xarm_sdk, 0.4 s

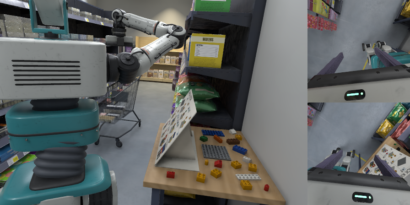R 368 -270 369, 0 0 -100, 0 -100 0, 128. L 271 279 409, 0 0 -100, -1 -100 0, 128. Base. Camera -696 -88 520, 90 -32 -29, -32 -94 5
right.set_servo_cartesian([367.8, -270.4, 369.4, 180.0, 0.1, 0.0])
right.set_gripper_position(850)
left.set_servo_cartesian([270.9, 279.1, 409.3, 179.8, 0.1, -0.4])
left.set_gripper_position(850)
base.move(0.0, 0.0, 0.0)

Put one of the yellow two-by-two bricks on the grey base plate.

right.set_servo_cartesian([368.0, -271.0, 369.1, 179.9, 0.2, 0.0])
left.set_servo_cartesian([271.1, 278.6, 409.5, 179.9, 0.0, -0.4])
base.move(109.2, -13.6, -14.5)
